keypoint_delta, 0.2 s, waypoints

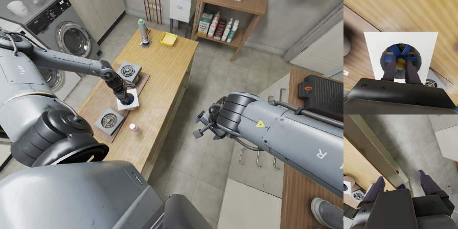R 158 505 116, 0 100 0, 70 0 -72, 94. L -331 754 396, 0 100 -1, 7 -1 -100, 27. Base. Camera 854, 0 94 34, 100 0 0

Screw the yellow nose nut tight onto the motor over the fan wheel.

R500500500 L500502499489499530511499473 B500500500
